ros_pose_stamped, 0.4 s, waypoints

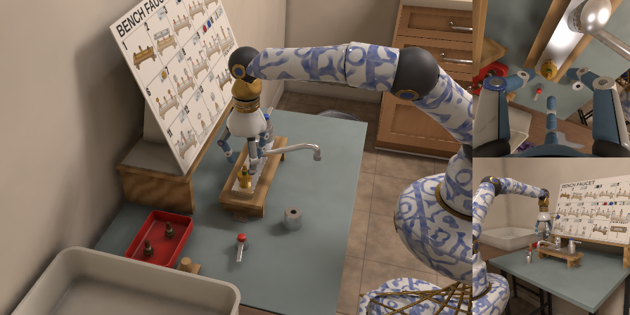R 604 54 157, 0 1 -100, -99 11 1, 58, tips 0 -37 147, 32 18 147, -32 19 146. Base. Camera 463 954 871, 14 -78 -61, -99 -17 -2
pose: {position: {x: 0.6035, y: 0.0540, z: 0.1569}, orientation: {x: -0.667, y: 0.745, z: 0.006, w: 0.003}}
gripper: {position: 0.0584}
thumb: {thumb_x: 0.0000, thumb_y: -0.0374, thumb_z: 0.1467}
index: {index_x: 0.0321, index_y: 0.0179, index_z: 0.1468}
middle: {middle_x: -0.0323, middle_y: 0.0190, middle_z: 0.1461}
base: {forward: 0.0000, left: 0.0000, turn_left: 0.000}

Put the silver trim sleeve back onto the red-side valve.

pose: {position: {x: 0.5428, y: 0.0765, z: 0.1608}, orientation: {x: -0.714, y: 0.700, z: 0.007, w: 0.002}}
gripper: {position: 0.0592}
thumb: {thumb_x: 0.0000, thumb_y: -0.0373, thumb_z: 0.1469}
index: {index_x: 0.0325, index_y: 0.0183, index_z: 0.1469}
middle: {middle_x: -0.0330, middle_y: 0.0196, middle_z: 0.1462}
base: {forward: 0.0001, left: 0.0001, turn_left: 0.000}
